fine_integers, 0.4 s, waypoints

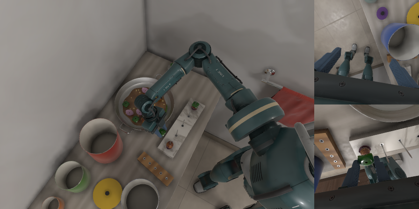R 303 -392 138, -23 34 -91, -85 -53 1, 32. L 480 -11 302, 0 0 -100, 0 -100 0, 110. Base. Camera 474 -89 1083, -20 -41 -89, -91 42 1
30334,-39235,13794,-25321,14012,5597,3247,48043,-1142,30236,-31407,-21,16,11000,0,0,0

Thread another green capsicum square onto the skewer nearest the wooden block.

30481,-37916,14229,-25182,14071,5638,3187,48040,-1146,30241,-31411,-21,13,11000,4,26,-1
